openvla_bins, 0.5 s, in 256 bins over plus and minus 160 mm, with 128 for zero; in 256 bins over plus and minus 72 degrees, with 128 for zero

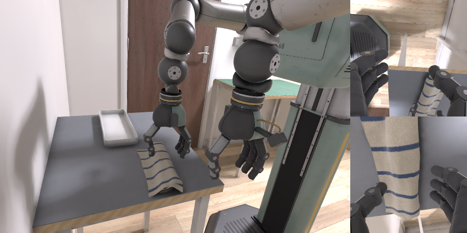R -25 99 625, -8 93 37, 95 -3 30, 68, tips 0 -44 145, 23 42 147, 0 42 147, -23 42 147. L 123 116 465, -9 93 36, -92 6 -38, 63, tips 0 41 145, 23 -39 147, 0 -40 147, -23 -40 147. Base. Camera 380, 9 -93 -36

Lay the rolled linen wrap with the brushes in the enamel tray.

127 136 131 128 128 128 138 128 128 128 128 128 128 128 128 128 128 128 128 128 128 128 128 128 128 129 128 128 128 128 128 128 128 128 128 128 128 128 128 128 128
